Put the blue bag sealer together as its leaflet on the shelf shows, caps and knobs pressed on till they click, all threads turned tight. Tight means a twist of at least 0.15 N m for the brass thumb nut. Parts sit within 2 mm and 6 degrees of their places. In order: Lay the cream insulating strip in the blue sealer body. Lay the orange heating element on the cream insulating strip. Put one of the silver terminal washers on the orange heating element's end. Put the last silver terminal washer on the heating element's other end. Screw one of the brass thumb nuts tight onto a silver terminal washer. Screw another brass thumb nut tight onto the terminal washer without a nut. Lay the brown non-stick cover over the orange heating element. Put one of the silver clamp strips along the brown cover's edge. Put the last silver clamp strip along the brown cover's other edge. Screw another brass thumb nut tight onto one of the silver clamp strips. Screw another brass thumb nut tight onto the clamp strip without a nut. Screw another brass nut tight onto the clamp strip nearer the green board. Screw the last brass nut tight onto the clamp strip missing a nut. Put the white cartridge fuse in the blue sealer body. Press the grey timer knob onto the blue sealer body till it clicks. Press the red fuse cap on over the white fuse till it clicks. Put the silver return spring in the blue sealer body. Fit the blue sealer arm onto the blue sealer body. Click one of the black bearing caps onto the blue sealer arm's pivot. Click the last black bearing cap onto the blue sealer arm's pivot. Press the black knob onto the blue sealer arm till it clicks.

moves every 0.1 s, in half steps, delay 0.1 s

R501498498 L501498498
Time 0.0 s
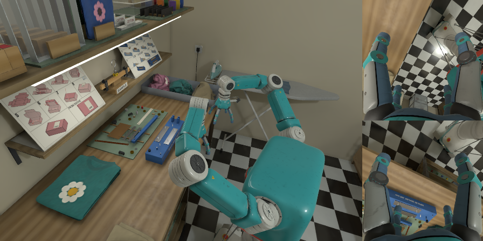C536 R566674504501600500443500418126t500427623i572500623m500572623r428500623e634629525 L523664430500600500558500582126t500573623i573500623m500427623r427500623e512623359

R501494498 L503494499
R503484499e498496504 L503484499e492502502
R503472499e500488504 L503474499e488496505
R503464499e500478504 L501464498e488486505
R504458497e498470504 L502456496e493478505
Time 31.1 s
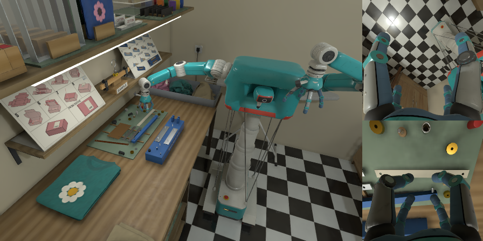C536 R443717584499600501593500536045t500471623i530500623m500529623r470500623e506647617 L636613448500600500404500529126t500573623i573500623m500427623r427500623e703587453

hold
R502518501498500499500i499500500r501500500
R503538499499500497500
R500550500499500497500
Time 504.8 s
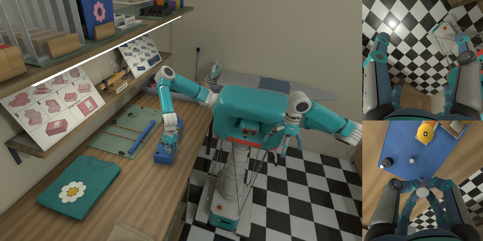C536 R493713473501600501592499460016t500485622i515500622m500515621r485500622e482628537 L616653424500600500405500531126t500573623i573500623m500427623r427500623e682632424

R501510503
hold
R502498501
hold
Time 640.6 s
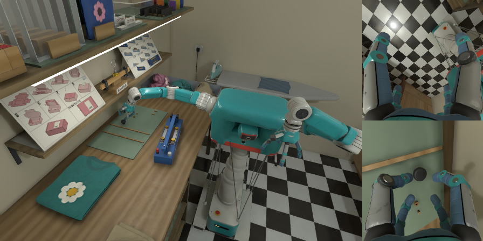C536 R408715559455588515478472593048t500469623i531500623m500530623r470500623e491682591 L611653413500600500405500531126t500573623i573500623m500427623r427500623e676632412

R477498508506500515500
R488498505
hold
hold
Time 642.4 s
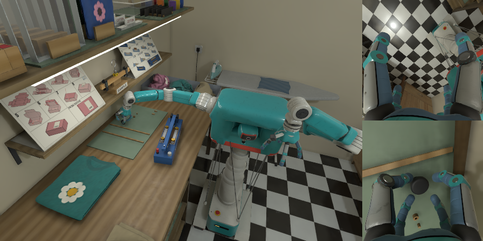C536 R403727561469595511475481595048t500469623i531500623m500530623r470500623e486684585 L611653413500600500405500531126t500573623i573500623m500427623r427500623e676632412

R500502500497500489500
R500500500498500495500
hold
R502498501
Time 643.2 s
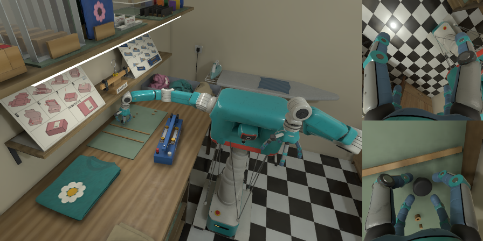C536 R404729561479598507473487595048t500469623i531500623m500530623r470500623e483683582 L611653413500600500405500531126t500573623i573500623m500427623r427500623e676632412

R498504504495500481500
R496502503493500480500
R499500502496500486500
hold
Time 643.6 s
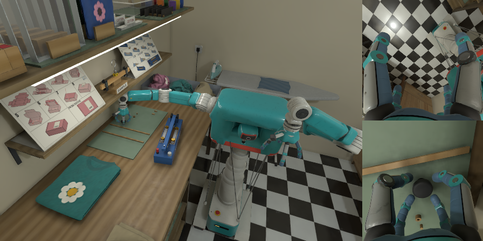C536 R403730562492600503472495596048t500469623i531500623m500530623r470500623e478681576 L611653413500600500405500531126t500573623i573500623m500427623r427500623e676632412

hold
Rt500503500i495500500m500495500r504500500
Rt500504500i494500500m500494500r505500500
Rt500504500r505500500
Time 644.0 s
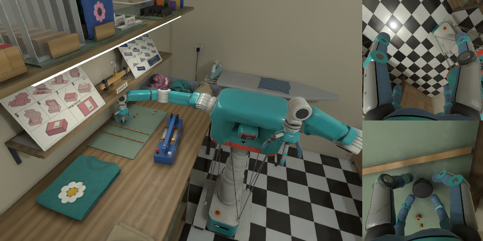C536 R403730562494600503471495596046t500470623i530500623m500530624r470500623e478681575 L611653413500600500405500531126t500573623i573500623m500427623r427500623e676632412

Rt500504501i494500500m500494500r505500500
Rt500504501i494500500m500494500r505500500
Rt500505500i494500500m500494500r505500500
Rt500506500i496500500m500494500r505500500
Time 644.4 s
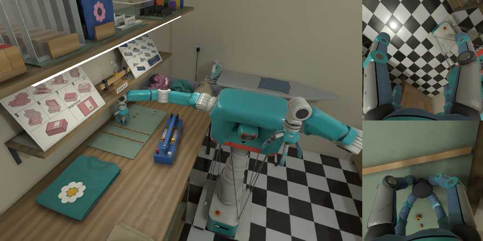C536 R403730562494600503472495596033t500476624i523500624m500522624r477500624e478681575 L611653413500600500405500531126t500573623i573500623m500427623r427500623e676632412

Rt500506497i491500496m500491496r508500496
Rt500516492i476500487m500476487r523500488
Rt500525485i465500476m500465475r534500477
Rt500527483i463500473m500463472r536500474
hold
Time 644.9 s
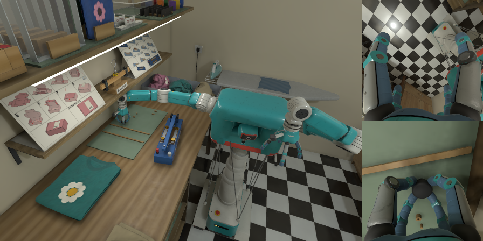C536 R403730562494600503472495596028t500478623i521500623m500520623r479500622e478681575 L611653413500600500405500531126t500573623i573500623m500427623r427500623e676632412

Rt500526484m500464473
Rr535500475
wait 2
R502496501502500505500
R504496500502500513500
R505494498503500515500
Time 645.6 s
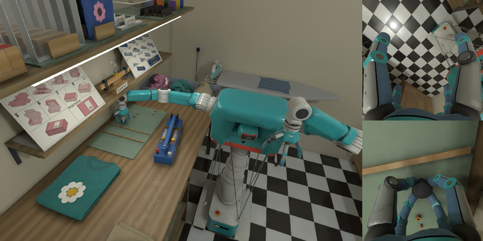C536 R403730562492600503472494596028t500478622i520500623m500520623r479500622e478681576 L611653413500600500405500531126t500573623i573500623m500427623r427500623e676632412

R504492500506500515500
R504492500506500515500
R505492498503500515500e520512522
R505490498503500515500e521514521
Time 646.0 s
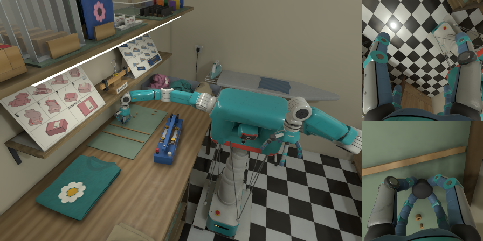C536 R404729561481598507473488595028t500478622i520500623m500520623r479500622e483682582 L611653413500600500405500531126t500573623i573500623m500427623r427500623e676632412

R507488499506500517500
R508482498509500525500
R513472493509500530500
R527464476
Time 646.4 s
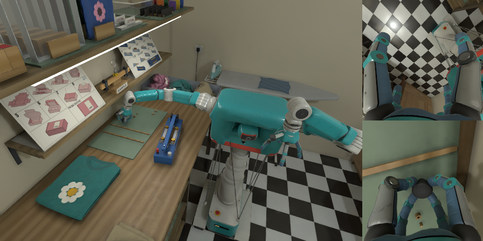C536 R405727561466593511475480595028t500478622i520500623m500520623r479500622e488684587 L611653413500600500405500531126t500573623i573500623m500427623r427500623e676632412

R543464455500500500500
R551472441495500481500
R550480439490500469500
R547484439486500463500
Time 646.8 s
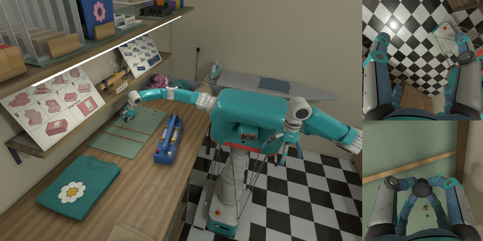C536 R414720552465593512475479595027t500479622i520500623m500520623r479500622e490682590 L611653413500600500405500531126t500573623i573500623m500427623r427500623e676632412

R545486443486500460500
R542488448488500464500e475482475
R538490457490500472500e482478483
R530492466494500483500
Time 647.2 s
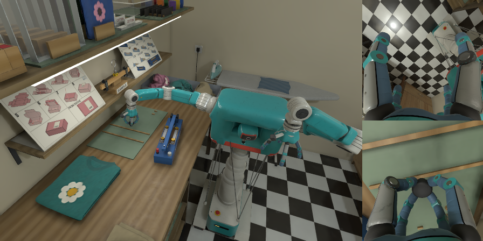C536 R425717539492600503472495596027t500479622i520500623m500520623r479500622e484679584 L611653413500600500405500531126t500573623i573500623m500427623r427500623e676632412

R522494476
R512496486
hold
hold
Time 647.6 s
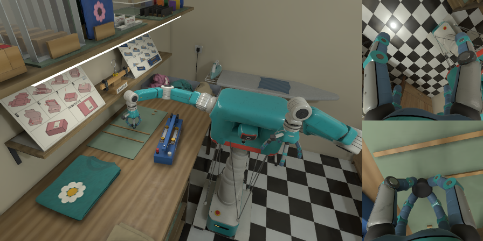C536 R430716534499600500471500596027t500479622i520500623m500520623r479500622e482678582 L611653413500600500405500531126t500573623i573500623m500427623r427500623e676632412

hold
R515490485
R532484467
R549476449e497476501
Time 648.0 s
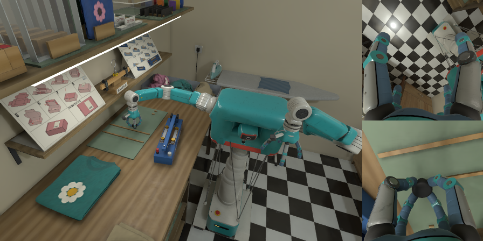C536 R432715531499600500471500596027t500479622i520500623m500520623r479500622e482678582 L611653413500600500405500531126t500573623i573500623m500427623r427500623e676632412

R560472437e493468496
R566472431e487476486
R567472428e481482476
R567470428t500525485i464501474r535501476e479478472
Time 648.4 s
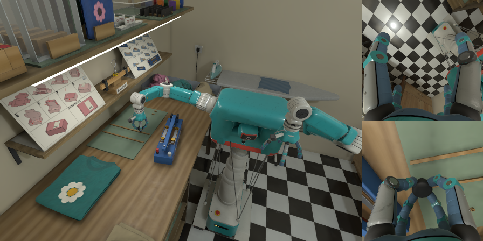C536 R443711519499600500471499596027t500479622i520500623m500520623r479500622e480673581 L611653413500600500405500531126t500573623i573500623m500427623r427500623e676632412

R569470429498500499500
R569470429
R569470429
R567470428
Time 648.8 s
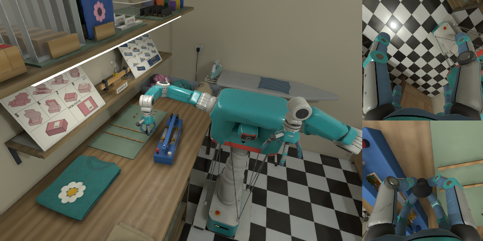C536 R461704502499600500471499596027t500479622i520500623m500520623r479500622e475667573 L611653413500600500405500531126t500573623i573500623m500427623r427500623e676632412

R567470428
R568470430
R567472432498500499500
R559476439
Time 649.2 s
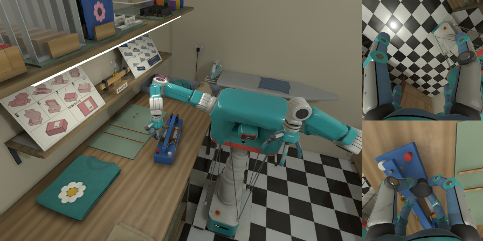C536 R475698486499600501472499596027t500479622i520500623m500520623r479500622e470655560 L611653413500600500405500531126t500573623i573500623m500427623r427500623e676632412

R550482447
R536488463
R523494479499498497500i464501474r535501476
R512498491i464501474r535501476
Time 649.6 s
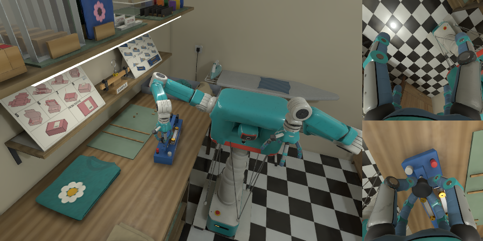C536 R485695476499600501472499596027t500479622i520500623m500520623r479500622e471642548 L611653412500600500405500531126t500573623i573500623m500427623r427500623e676632412

R503498499500500500500i464501473m500464472r535501476
Ri464501473r535501476
Ri464501474r535501476
Ri464501474m500464473r535501476
Ri464501474r535501476
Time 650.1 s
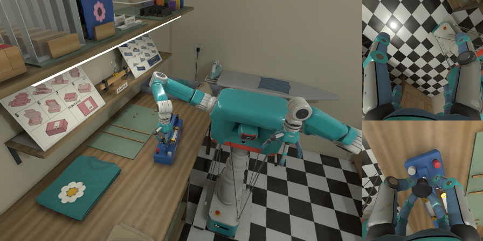C536 R486695475499600501471499596027t500479622i520500623m500519623r479500622e471640546 L611653413500600500405500531126t500573623i573500623m500427623r427500623e676632412

R500496500i464501474r535501476
Ri464501474r535501476
Ri464501474r535501476
R501496503i464501474r535502476
Rt500525486i464501474r535502476
Ri464502474r535502476
R498504504i464502474r535502476
R495514509i464502473r535502476
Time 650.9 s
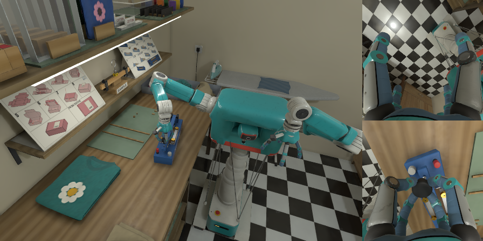C536 R486695475499600501471499596027t500479622i520500623m500519623r479500622e471640546 L611653413500600500405500531126t500573623i573500623m500427623r427500623e676632412

R494518511i464502473r535502476
R498516508i464502473r535502476
R500512504i464502473r535502476
Ri464502473r535502476
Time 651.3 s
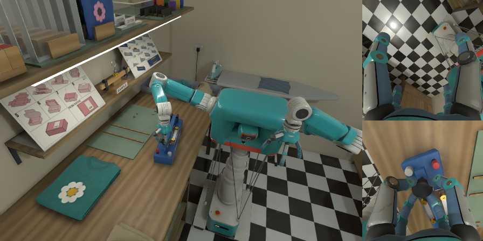C536 R485699477499600501471499596027t500479622i520500623m500519623r479500622e471642548 L611653413500600500405500531126t500573623i573500623m500427623r427500623e676632412

Ri464502473r535502476
Ri464502473r535502476
Ri464502473r535502476
R499498502i464502473r535502476
R500502500i464502473r535502476
R502506501i464502473r535502476
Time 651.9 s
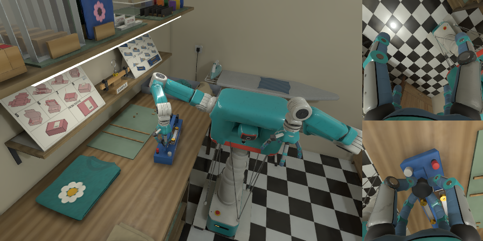C536 R485700477499600501471499596027t500479622i520500623m500519623r479500622e471642548 L611653413500600500405500531126t500573623i573500623m500427623r427500623e676632412

R502508501i464502473r535502476
R501508503i464502473r535502476
R501508503i464502473m500464472r535502476
R500510500i464502473r535502476
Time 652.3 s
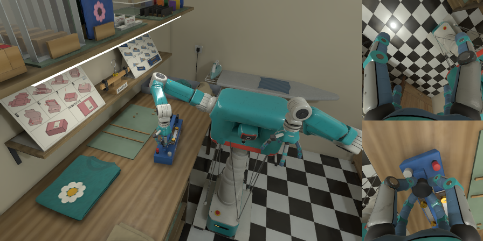C536 R485702477499600501471499596027t500479622i520500623m500519623r479500622e471642547 L611653413500600500405500531126t500573623i573500623m500427623r427500623e676632412

R500508500i464502473r535502476
R499504502i464502473r535502476
Ri464502474m500464473r535502476
R499498502i464502474r535502476
Ri464502474r535502476
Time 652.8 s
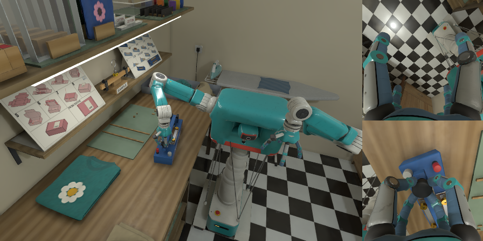C536 R485703477499600501471499596027t500479622i520500622m500519622r479500622e471642547 L611653413500600500405500531126t500573623i573500623m500427623r427500623e676632412

Ri464502474r535502476
Ri464502474r535502476
Ri464502474r535502476
Ri464502474r535502476
Ri464502474r535502476
R501504503i464502474r535502476
R501508503i464502474r535502476
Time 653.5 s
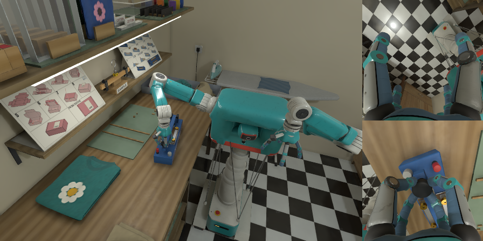C536 R485703477499600501471499596027t500479622i520500622m500519622r479500622e471642547 L611653413500600500405500531126t500573623i573500623m500427623r427500623e676632412

R501512503i464502474r535502476
R499516502i464502474r535502476
R499520502i464502474r535502476
R499524502t500526485i465500475m500465475
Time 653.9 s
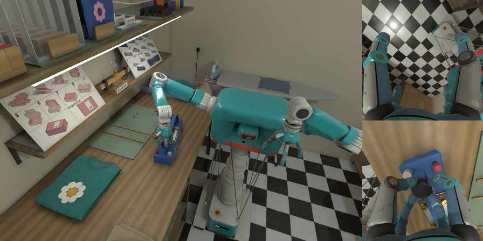C536 R485704477499600500471499596027t500479622i520500622m500519622r479500622e471642547 L611653413500600500405500531126t500573623i573500623m500427623r427500623e676632412

R498526504
R498526504
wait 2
R496520503
R496514503
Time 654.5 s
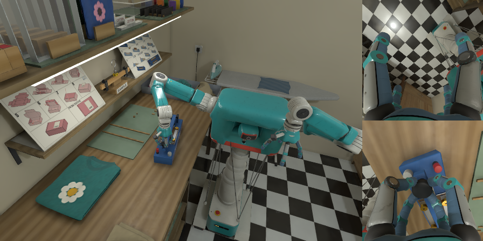C536 R485704477498600500471500596027t500479622i520500622m500520622r479500622e471642547 L612653413500600500405500531126t500573623i573500623m500427623r427500623e676632412

R496506503
R496500503
R496496503
R498494504
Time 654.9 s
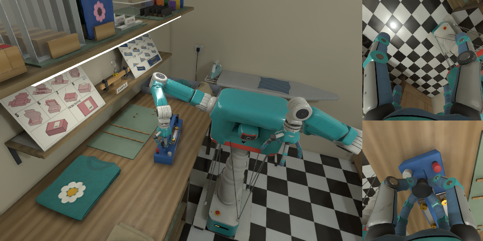C536 R485704477499600501471499596027t500479622i520500622m500519622r479500622e471642547 L611653413500600500405500531126t500573623i573500623m500427623r427500623e676632412

R499494502
hold
hold
hold
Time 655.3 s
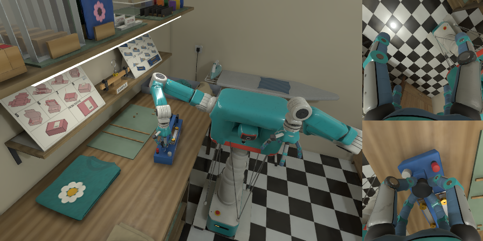C536 R484703477499600501471499596027t500479622i520500622m500519622r479500622e471643548 L611653413500600500405500531126t500573623i573500623m500427623r427500623e676632412

Rt500514493i480500490m500480490r520500490
Rt500501500i499500500m500499500r501500500
Rt500499500i501500500m500501500r499500500
Rt500497500i502500500m500502500r498500500
Rt500497499i503500499m500503499r497500499
Rt500495500i505500500m500506500r496500500
Rt500497500i505500500r496500500
Rt500498501
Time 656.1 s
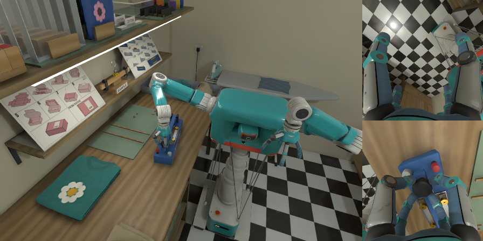C536 R484703477499600501471499596036t500474623i524500622m500524622r475500622e471643547 L611653413500600500405500531126t500573623i573500623m500427623r427500623e676632412

Rr498500500
Rt500499500i502500500
Rm500501500
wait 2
R502492501t500498500i502500500m500502500r498500500
R502484501
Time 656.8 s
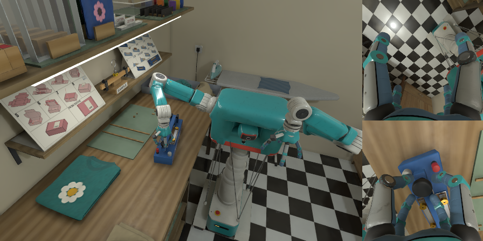C536 R484703477499600501471499596043t500471623i529500623m500528623r472500623e471643548 L611653413500600500405500531126t500573623i573500623m500427623r427500623e676632412

R499476502
R502468501
R507454499
R515440497t500495500i504500500m500505500r495500500
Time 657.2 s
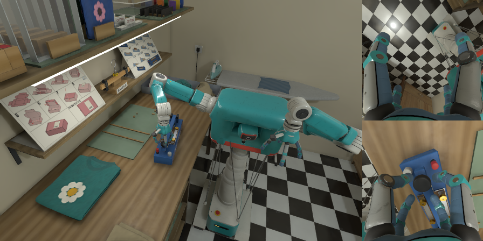C536 R485699477499600501471499596047t500470623i531500623m500530623r470500623e471643548 L611653413500600500405500531126t500573623i573500623m500427623r427500623e676632412

R533434491t500494500i506500500m500507500r493500500
R550436484
R553444483
R543454487
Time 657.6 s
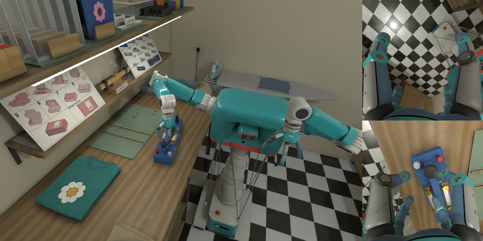C536 R490687475499600501471499596056t500465623i534500623m500534623r466500623e472637544 L611653413500600500405500531126t500573623i573500623m500427623r427500623e676632412

R530468491
R519480495
R510490499
hold
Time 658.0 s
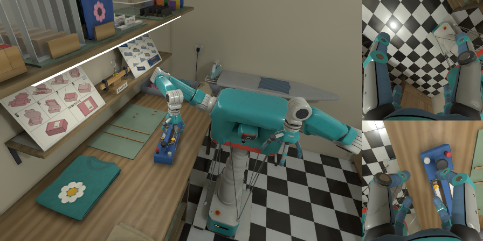C536 R498679472499600501471499596060t500464623i536500623m500537623r463500623e475631540 L611653413500600500405500531126t500573623i573500623m500427623r427500623e676632412

hold
hold
hold
hold
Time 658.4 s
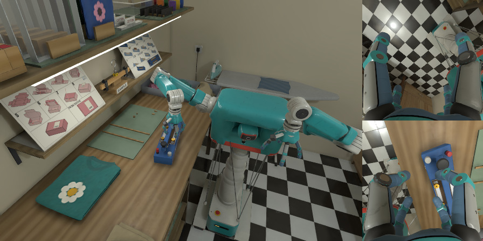C536 R499678472499600501471499596060t500464623i536500623m500537623r463500623e475631540 L611653413500600500405500531126t500573623i573500623m500427623r427500623e676632412

hold
hold
hold
hold
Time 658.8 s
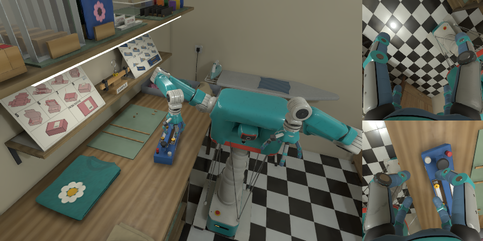C536 R499678472499600501471499596060t500464623i536500623m500537623r463500623e475631540 L611653413500600500405500531126t500573623i573500623m500427623r427500623e676632412

hold
R502496501
done
